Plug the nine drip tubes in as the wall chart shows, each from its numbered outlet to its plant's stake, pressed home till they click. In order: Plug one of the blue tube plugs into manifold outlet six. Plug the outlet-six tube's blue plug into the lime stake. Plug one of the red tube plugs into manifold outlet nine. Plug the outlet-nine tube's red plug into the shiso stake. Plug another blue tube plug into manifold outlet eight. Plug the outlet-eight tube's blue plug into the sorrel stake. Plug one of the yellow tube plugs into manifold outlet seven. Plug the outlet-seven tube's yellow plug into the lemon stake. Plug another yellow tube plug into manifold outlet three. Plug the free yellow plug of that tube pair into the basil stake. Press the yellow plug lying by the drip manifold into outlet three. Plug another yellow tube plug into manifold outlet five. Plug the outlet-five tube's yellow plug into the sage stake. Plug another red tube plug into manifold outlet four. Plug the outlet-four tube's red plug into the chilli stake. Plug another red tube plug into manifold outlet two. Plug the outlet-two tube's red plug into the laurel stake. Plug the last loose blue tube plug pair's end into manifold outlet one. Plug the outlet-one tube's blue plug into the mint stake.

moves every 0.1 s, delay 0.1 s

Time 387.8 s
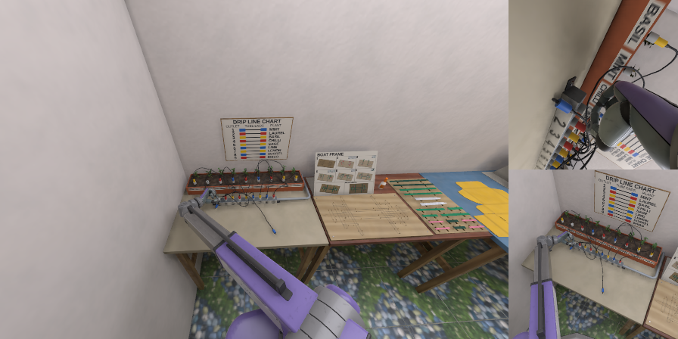C540 R446706427593528526471510595000t518544601i520552602m507532570r492528563l483531556e426678371

R496490491499497503500t501506496i502493493l500500498
Rt500500499i501498496r500499497l501499498
Rt500495502i501502499r500500499l501500500
Rm500501503r499501502l501501504
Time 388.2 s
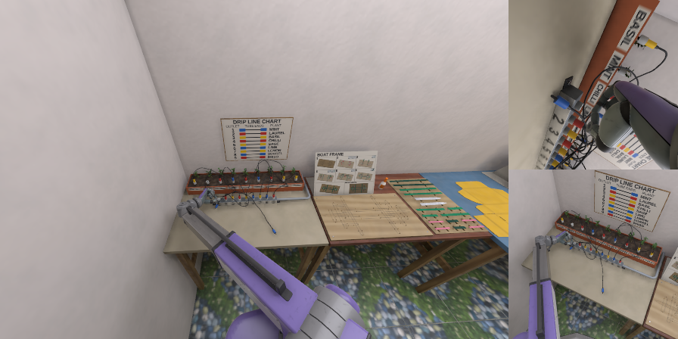C540 R445704425591530528468510594000t518543600i520554602m507531567r493527560l483530553e426674368

R501499498499498502500i501501500m500501504r499502503l500501505
R500498494498492507500t500494502i499505502m500502508r499501504l500500504
R500498491497487512500t500490503i498512503m500503511r499501508l500500507
R501497489496485514500t500488501i497513503m500503512r499502513l500501513
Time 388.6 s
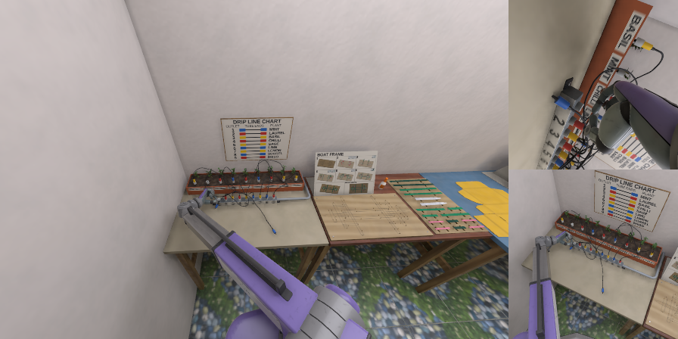C540 R444704424587536533462510592000t518537603i520557603m507533573r492529565l482531557e428673367

R501498490496485515500m500503509
R500499490496484515500t500496500m499502507
R500500490496484515500r500501502
R501500490496484515500t500501500l500501502
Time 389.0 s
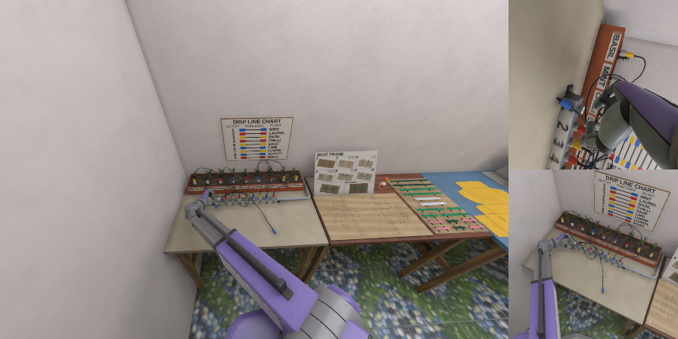C540 R443705421571553547442505581011t518527604i518569605m506536585r491531578l482532569e440666359

R502500491496484515500m500500501
R501501491496484515500
R502502492495484515500
R501503492495484515500
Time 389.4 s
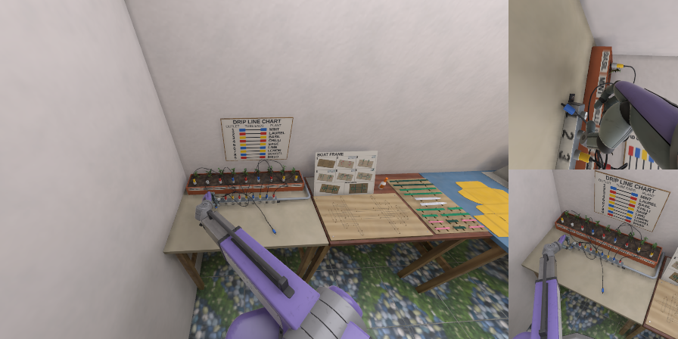C540 R442706417548567556426496567010t518527604i518569605m506536587r491532579l482532570e454663354

R502504493495484515500
R501505493496484515500
R502505495496486514500
R502504497497488512500
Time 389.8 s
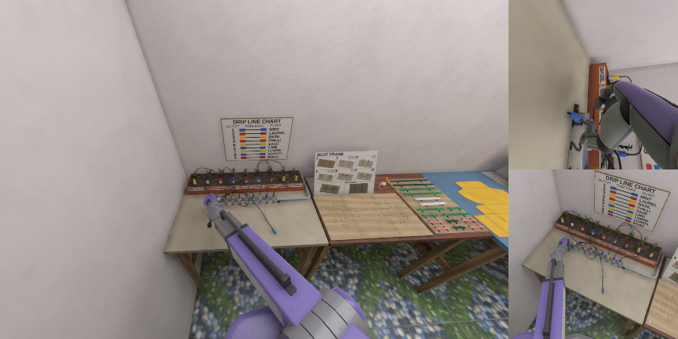C540 R441708415522577559415484551010t518528604i518569605m506536587r491532579l482532570e468662354

R502504499497491509500
R502504499498492507500
R502503500498493507500
R501503499498492508500
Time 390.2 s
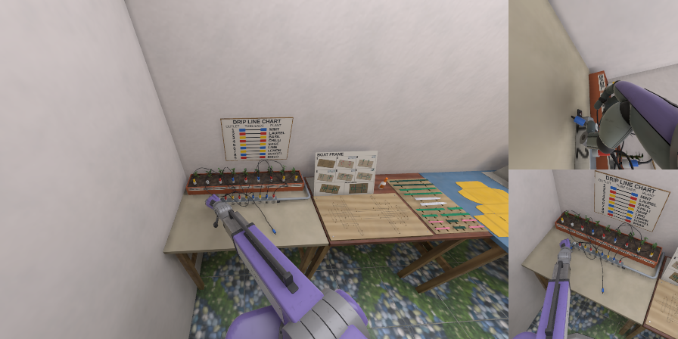C540 R441710414506581559412476541010t518528604i518569605m506536587r491532579l482532570e476664356

R501503500497492508500
R502504500497491509500
R501505502498492508500
R501510504
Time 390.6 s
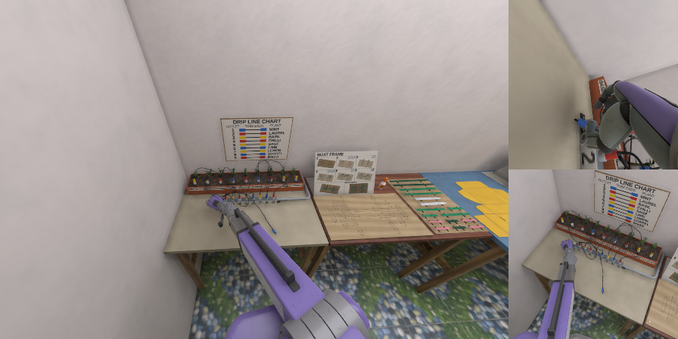C540 R441712414491583555411468533010t518528604i518569605m506536587r491532579l482532570e482667359

R500511505500497503500
R501508503
hold
hold
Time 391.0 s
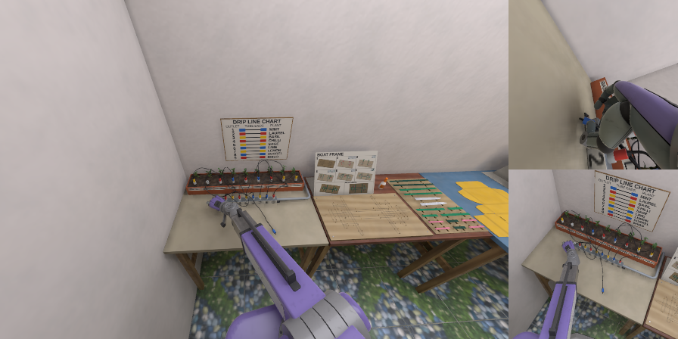C540 R440715416486582555411465530010t518528604i518569605m506536587r491532579l482532570e484672362

hold
R501505506
R502512512
R502514515
R502510513500501499500
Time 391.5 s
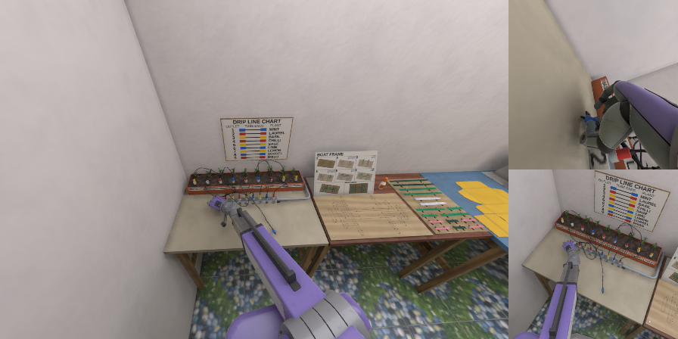C540 R441719419486582555411465530010t518528604i518569605m506536587r491532579l482532570e484675366

R502505508
hold
Rt501500500
Rt501503501i500497500
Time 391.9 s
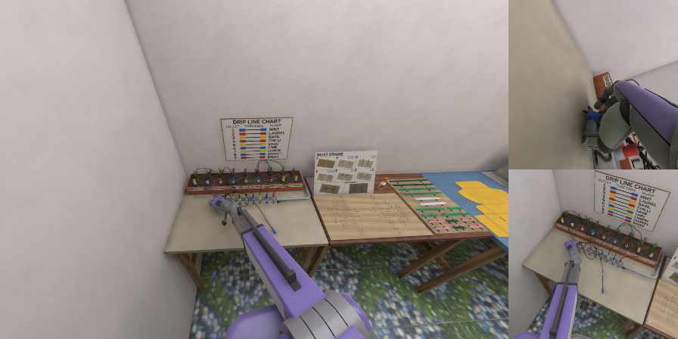C540 R440719423487583555411466531009t517529603i518569605m506536587r491532579l482532570e483675370

Rt501503501
Rt501503501i500497500
Rt501503500i500496500
hold
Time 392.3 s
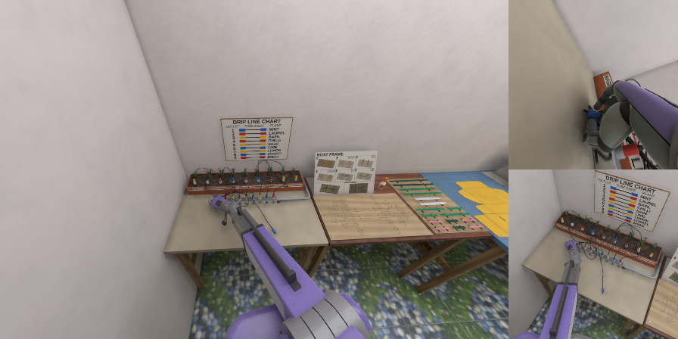C540 R440719423488583555411467531005t516531604i518566605m506536587r491532579l482532570e483675370

Ri500496499
Rt501502500i500501500
Rt501502500i500501500
Rt501503500i500500499
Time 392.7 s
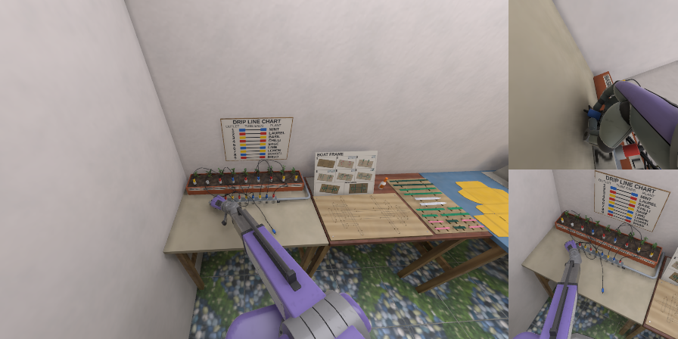C540 R441720421488583555411466531001t516534604i518564605m506536586r491532579l482532570e484676368

Rt501500499i500497499
Rt502507495i502490495m500499498r500499497l501500498
Rt503515491i504483490m500498496r500499496l501499496
Rt504521487i505479485m500498496r500499496
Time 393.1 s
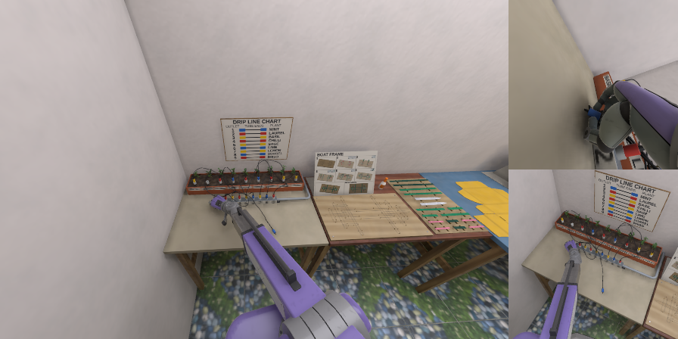C540 R441721421487583555411466530000t517536603i518562604m506536585r491531578l482532569e484676368

Rt504521487i505481486m500498496r500499496l501499496
Rt503520489i504482488m500499496r500499496l502500496
Rt502515491i503486491m501499496r500499496l502500496
Rt502510494i502490494m501499496r500499496l501500496
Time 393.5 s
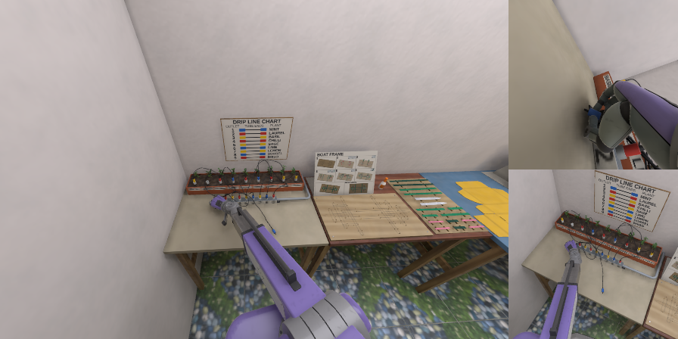C540 R441721421487583555411466531000t517537603i519560603m506533579r491530573l483531563e484676368

Rt502512493i502488493m500499496r500499496l500499496
Rt502509495i502491495m500499496r500499496l500499496
Rm500499496r500499496l500500497
Rm500500496r500500496
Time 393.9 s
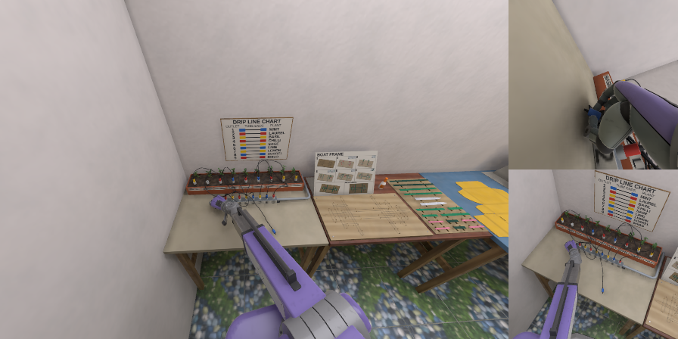C540 R441721421487583555411466531000t518537603i519560604m507532575r492529568l484530558e484676368

Rt502511494i502488493r500500496
Rt502514492i502486491m500501498
Rt502516491i502484489m500500498r500500497
Rt502518489i501483487
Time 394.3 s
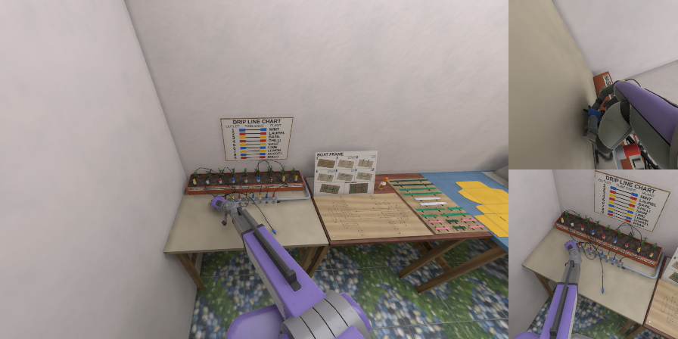C540 R441721421487583555411466531000t518537603i521560604m507532571r492528565l483531556e484676368

Rt503519488i503482487m500500499
Rt503515492i503486491m500500499r500500497
Rt502510495i502490494m500500499l500500499
Rt502509496i502491495
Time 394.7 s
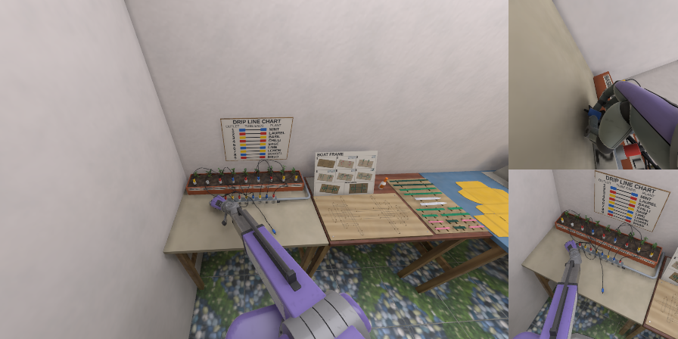C540 R441721421487583555411466531000t517537603i519559603m507532569r492528564l483531556e484676368

Rl501500501
Rt502510495i502490494r500501499
Rt502513493i502487492m500500501
Rt503515491i502485490
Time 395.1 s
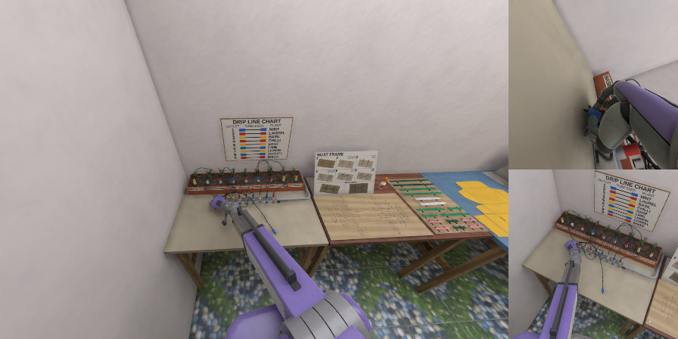C540 R441721421487583555411466531000t517537603i521560604m507532569r492529564l483531555e484676368

Rt503517490i502483488
Rt503516491i503485490l500500501
Rt502511494i502489493m500500499r500500498
Rt502509496i502491495
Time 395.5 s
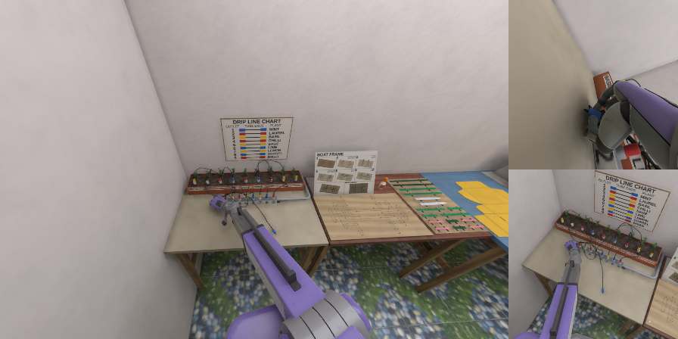C540 R441721421487583555411466531000t517537603i519560603m507532570r492529564l483531556e484676368

R501499500
R501496500
R501492500
R501488499
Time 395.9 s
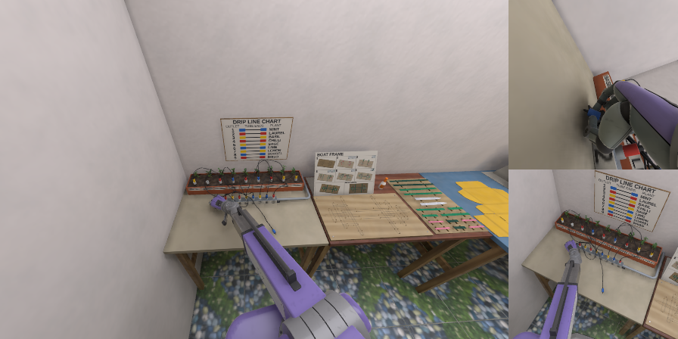C540 R441720421487583555411466531000t518537603i519560604m507532569r492529563l483531556e484676368

R501486499501501500500
R500488499502504496500
R500491499503508492500
R500492499503510491500
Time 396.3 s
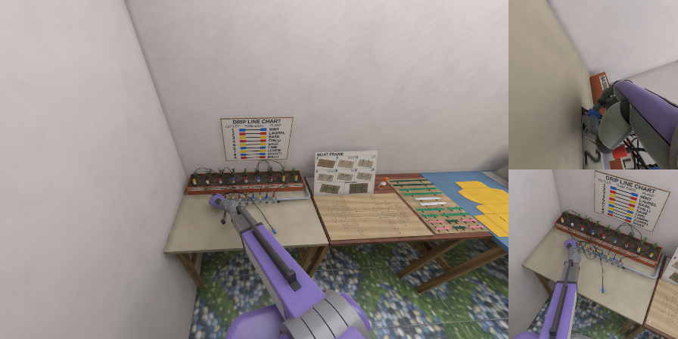C540 R441716421492582556411468533000t518537603i519560604m507532569r492529563l483531556e483672366

R500492500504509492500t502511494i502489493m500500501r499500499
R500493500503507493500t501510495i501490494
R500494500503506494500t501511494i501489493
R500495500503507494500t502509495i501490494
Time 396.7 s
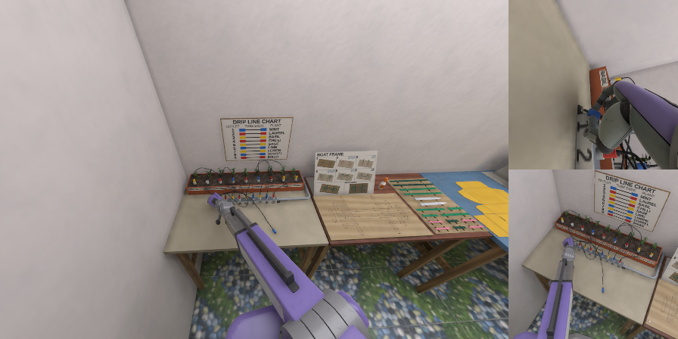C540 R441713421506580560412476541000t517537603i519560604m507532570r492529563l483531556e477669363

R501494500503508494500
R502493501504509492500
R501491502504510490500
R501491503505513489500t502511494i502489493
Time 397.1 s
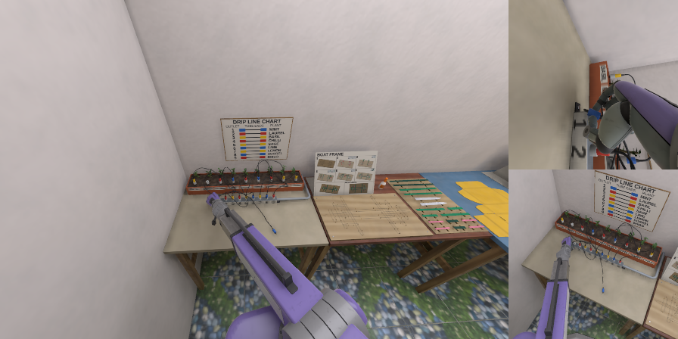C540 R441712421520576561415482549000t518537603i519560604m507532570r492529563l483531556e471667360

R501490503506515487500t501513493i502487492
R502490503507515486500t502516491i502485490
R502490503507515485500t503518489i502483487
R503491504506515486500t504520487i503482486
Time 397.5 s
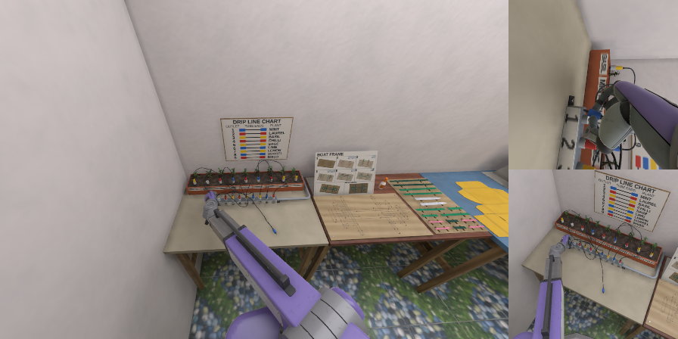C540 R442708423543567561423492563000t517537603i519559603m507532570r492529563l483531556e460666358

R504492505506516486500t504521486i505481485
R504493506506516485500
R505495507506516485500
R505498508505513488500
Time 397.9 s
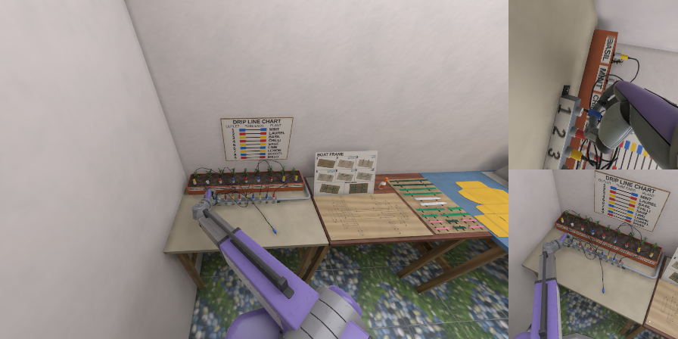C540 R444705425566552554437499577000t518537603i519559603m507532570r492529563l483531556e448667359

R507501510503509491500
R506502508502505495500t503519488i504483488
Rt503514492i503487492m500500499l501500500
R502500500t502510495i502491495r500500498
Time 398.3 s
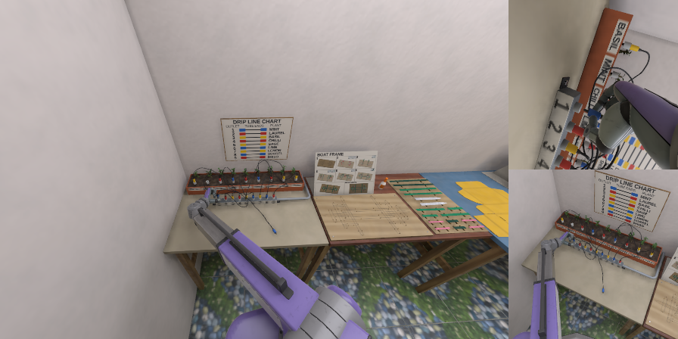C540 R447705428577542548446502584000t518537603i519559603m507532570r492529563l483531556e441671364

Rt502509495r500500499
Rl500500501
hold
hold
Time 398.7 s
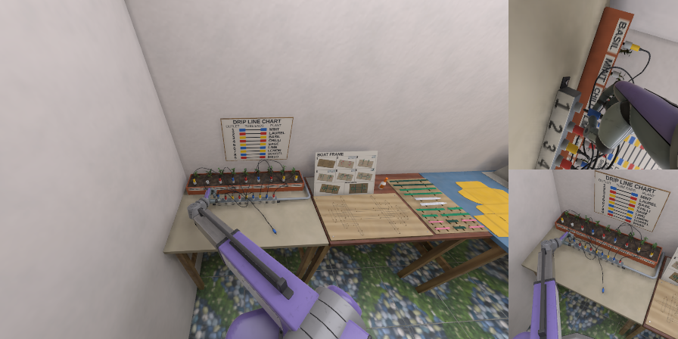C540 R447705428577542548446502584000t518537603i520560604m507532569r492529563l483531555e441671364

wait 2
R501499500501500499500
R501500500502500499500
R501501500
R501503499
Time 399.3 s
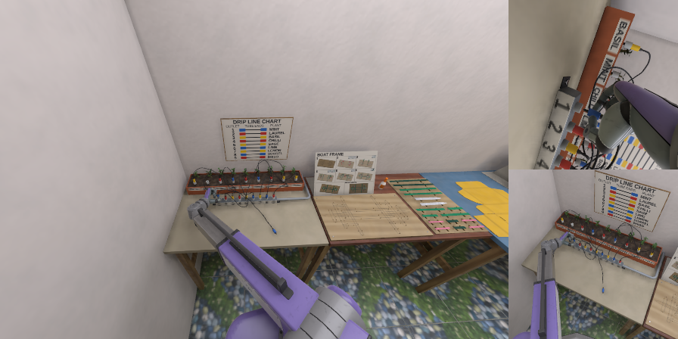C540 R447705428577540549446501584000t518537603i520560604m507532569r492529563l483531556e441672364

R501505499
R501506499
R501504500
Rt502512494i502488492m500500501l501500501
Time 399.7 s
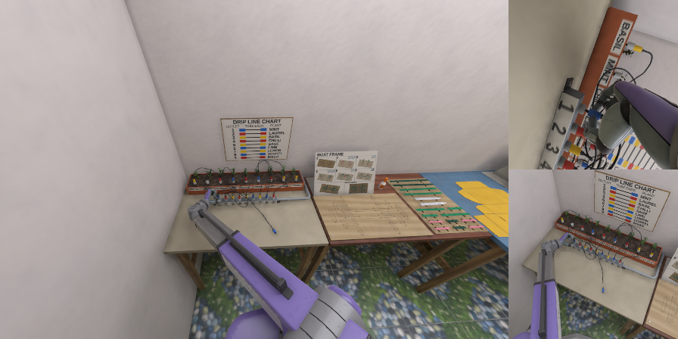C540 R447707428577540549446501584000t518537603i519560604m507532569r492529563l483531556e441674364

Rt502514493i502486491
Rt503516491i503485489
Rt504518489i504483487
Rt504520487i504481485
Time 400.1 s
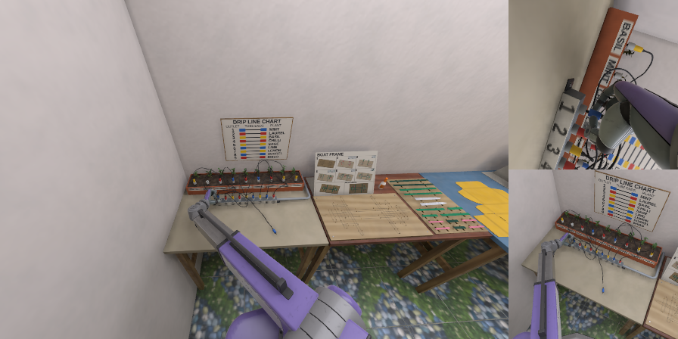C540 R447707428577540549446501584000t517537603i519559603m507532570r492529563l483531556e441674364

R502501499t504521486
R502503499
R502505500
R503507500
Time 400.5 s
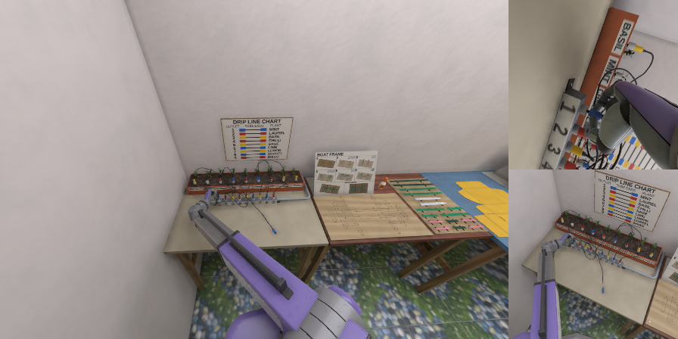C540 R447708428577540549446501584000t516537603i519559603m507532570r492529563l483531556e441675364

R503508500
R503509500
R503509500
hold
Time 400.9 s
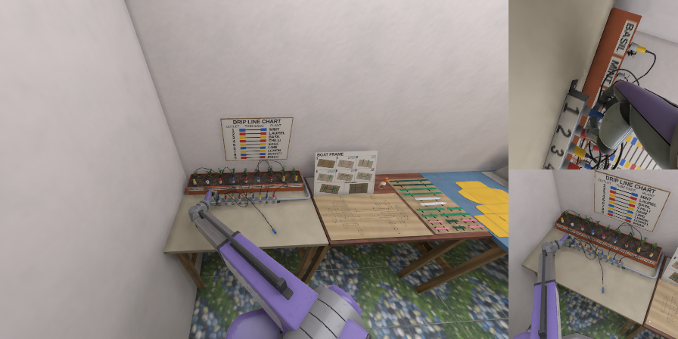C540 R446708431577540549446501584000t516538602i519559603m507532570r492529563l483531556e440675366

hold
R503502500
R503499500t504516491i503485490
R503498500t501506497i501494497r500500499
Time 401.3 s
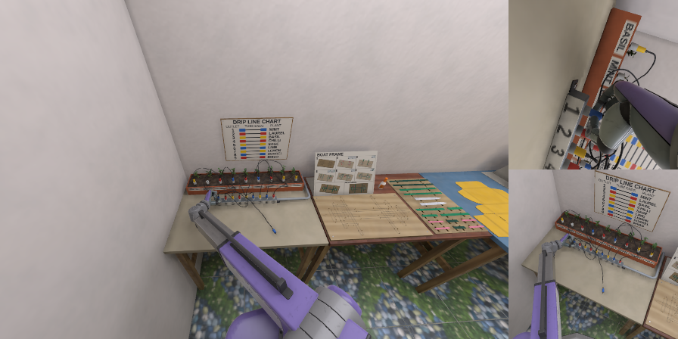C540 R446708431577541549446501584000t516538602i519559603m507532570r492529563l483531556e440675366

Rt499500500i500501500r500500499l500500499
Rt499499500r499500500l499500500
Rt499499500r499500500l500500501
Rt500498500i500499500r500500501l501500501
Rt500497499i500502500r501500500l501500500
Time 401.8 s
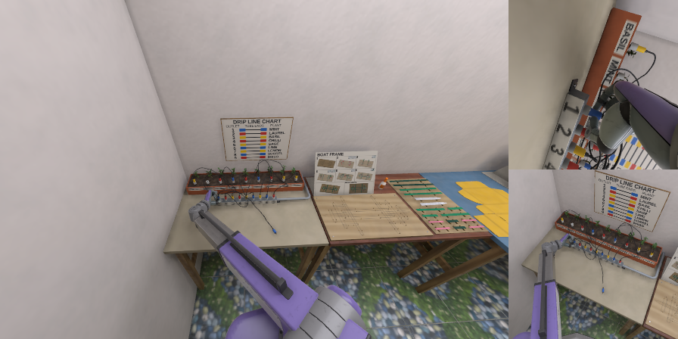C540 R447709428577541549446501584000t515536603i519562603m507532570r492528563l482531556e441676364

Rt500492501i499506501m500501505r500500503l500500502
Rt501490501i498509501m500501510r500499505l500500507
Rt501493501i498506501m499502511r499501509l500501510
Ri499502501m499503510r500501506l500501506
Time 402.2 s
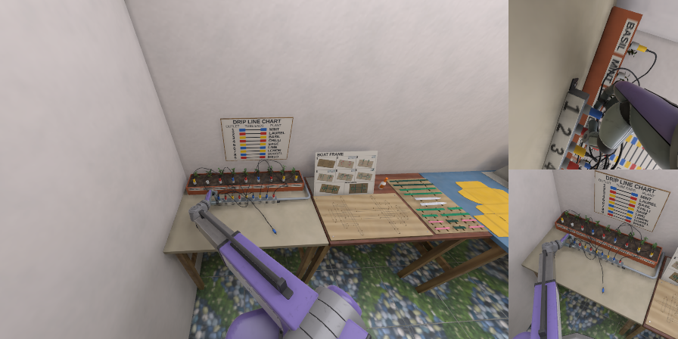C540 R448709428577540549446501584007t516529603i518568604m507533575r492528567l482531558e441676364

Rt501500500m499503507r500501504l500500506
Ri500499500m500501503r500501503l500500505
Rm500502504r500501503
Rm500502505
Rr499501502l500501502
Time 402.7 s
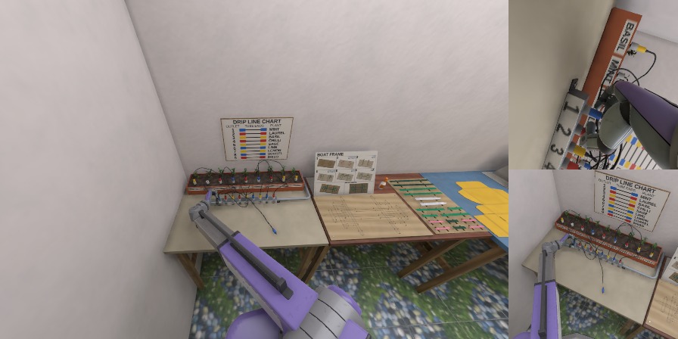C540 R447709428577540549446501584012t517526604i517570605m506535583r492530576l482531568e441676364

Rm500502505
Rm500502505l500501502
R501493499500501500500
R500482496500503501500m499502504
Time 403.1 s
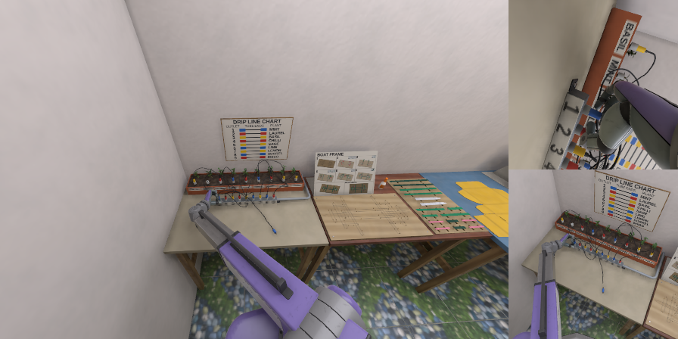C540 R447709428577540549446501584012t517526604i517570605m507536586r491531578l482532570e441676364

R501467493501507502500m499500500
R501454491501513504500t501504499i501496498m500499497r500500498l501500499
R506446490502518505500t501509498i502491497m500498496r501499496l502499497
R513443488502521506500t500500501i500499500m500500499r500501500l501500501
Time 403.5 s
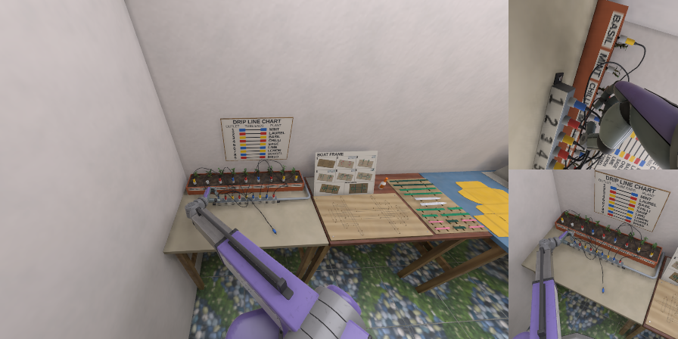C540 R447699426580542543453499588011t517527603i518569605m506537588r491531578l482532570e439667363

R524447485502521506500t500498501r500500501l500501502
R534455482502521506500i499504502l500501502
R543463479502522506500
R549473476502522506500
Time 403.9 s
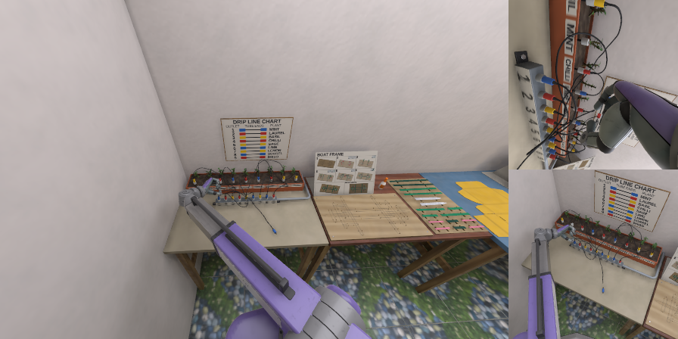C540 R455679420585548522479494598009t518528604i518567605m506537587r491531578l482532570e438648364

R551480474502522506500
R554486473502522505500
R554491473502522505500
R556495473502522506500
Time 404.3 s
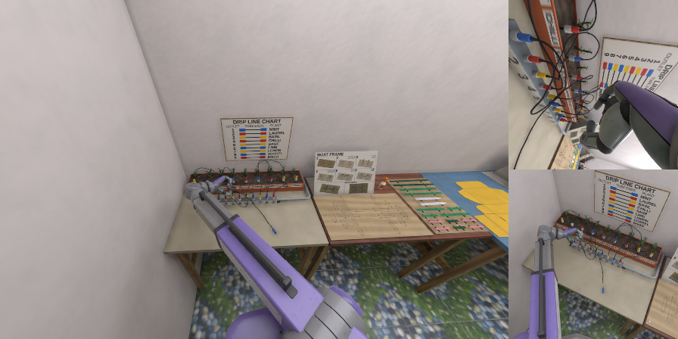C540 R474671409583555499507491599009t518528604i518568605m506537587r491531578l482532570e449639363

R555500473501521506500
R555503473501521506500
R555508472502522506500
R555513473502522506500
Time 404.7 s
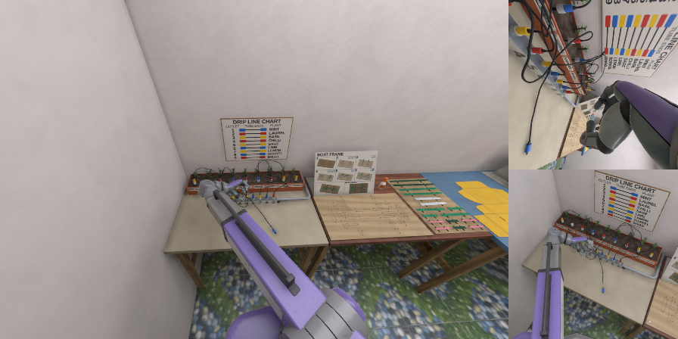C540 R494671398575562478535491593009t518528604i518568605m506537587r491531578l482532570e464636362

R553520474502522506500
R550527476501522506500
R545535478501522506500
R539543482502521506500
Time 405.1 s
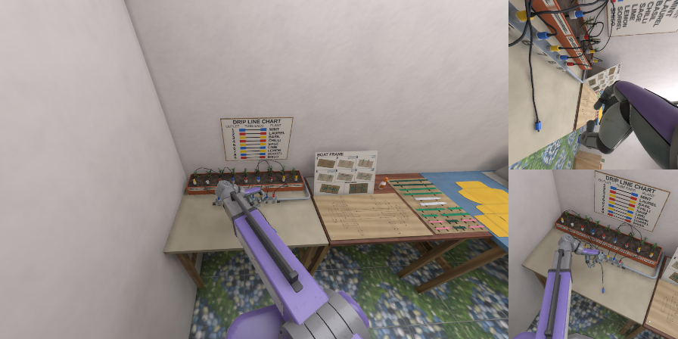C540 R515680386558569458564493577009t518528604i518568605m506537587r491531578l482532570e484641363

R531549486502521506500
R524554489502521506500
R517551493501519505500
R511546495501516505500
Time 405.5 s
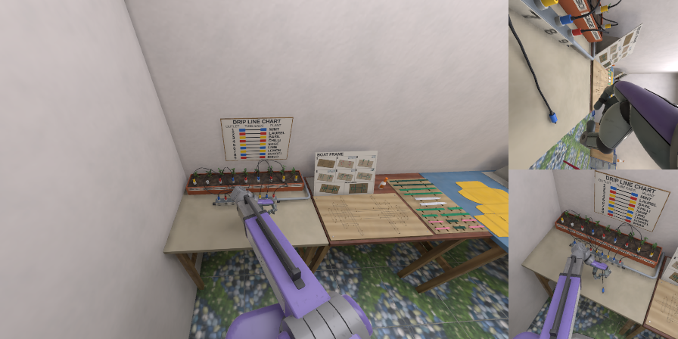C540 R525696381542574447581497559009t518528604i518568605m506537587r491531578l482532570e492651366

R506536496501511504500
R504528496
R503518497
R502509498
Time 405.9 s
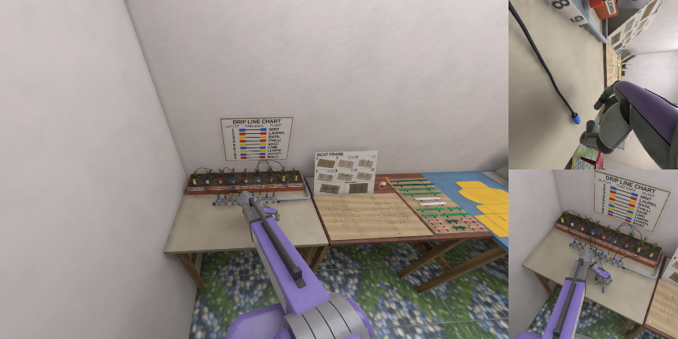C540 R527712379529576442589500545009t518528604i518568605m506537587r491531578l482532570e497663371

R501502499
hold
hold
hold
R503506495
